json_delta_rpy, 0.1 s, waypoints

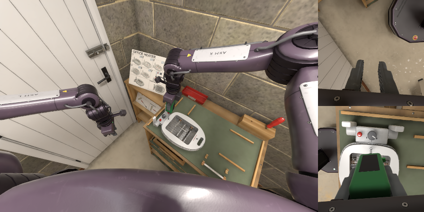R 502 -26 236, 0 0 -100, 91 -41 0, 42. L 352 277 158, 0 0 -100, -93 -36 0, 24. Base. Head 5 54. Camera 127 8 740, 58 5 -81, 9 -100 0

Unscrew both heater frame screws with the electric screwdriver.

{"right": {"position": {"x": 0.0, "y": 0.0, "z": 5.0}, "rotation": {"roll": 0.0, "pitch": -0.2, "yaw": 1.1}, "grip": 0.28}, "left": {"position": {"x": 1.0, "y": -0.1, "z": 0.0}, "rotation": {"roll": -0.1, "pitch": 0.0, "yaw": 0.0}}, "head": {"pan": -0.2, "tilt": -0.4}}
